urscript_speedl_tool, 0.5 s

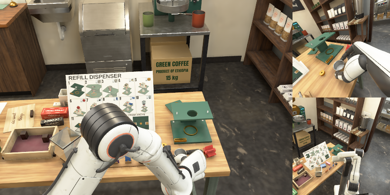R 126 903 765, -28 63 73, 94 1 35, 29, tips 21 31 177, 21 101 178, 9 62 94, -14 57 84, -30 58 76. Base. Camera 940, -2 61 80, 100 3 0

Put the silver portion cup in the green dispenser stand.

speedl(in_tool([0.085, -0.037, -0.098, -0.18, -0.01, 0.13]), a=5)
rq_move(227)
set_thumb([0.000, 0.000, 0.000])
set_index([0.000, 0.000, 0.000])
set_middle([0.000, 0.004, -0.009])
set_ring([-0.001, 0.004, -0.006])
set_little([-0.002, 0.003, -0.006])
set_base([0.000, 0.000, 0.000])
